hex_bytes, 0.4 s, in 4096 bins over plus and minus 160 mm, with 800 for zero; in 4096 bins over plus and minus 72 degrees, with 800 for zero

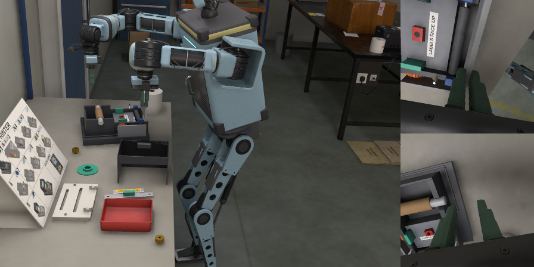R -434 758 2037, 0 100 1, -26 -1 97, 30. L -186 813 1928, 0 100 0, 97 0 26, 7. Base. Camera 959, 3 44 90, 100 -7 0

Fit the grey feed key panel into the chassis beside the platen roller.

800800800800800800BA97FB80582580280F7F9FFF800800800
